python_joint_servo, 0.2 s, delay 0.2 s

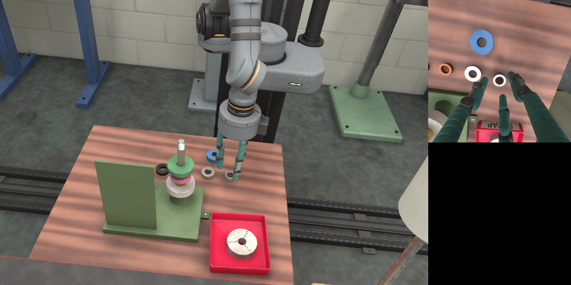R joints 74 -89 33 116 -9 35 -46, 427 -67 773, 0 0 -100, -78 63 0, 48. Torso joints 654. Base. Camera 1136 -118 1499, -74 0 -67, -7 99 8
arm.servo_j([1.298, -1.549, 0.584, 2.026, -0.152, 0.618, -0.808])
arm.gripper.move(0.048)
torso.move(0.654)
base.move(0.000, 0.000, 0.000)

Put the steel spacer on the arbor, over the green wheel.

arm.servo_j([1.305, -1.554, 0.664, 2.026, -0.126, 0.525, -0.788])
arm.gripper.move(0.023)
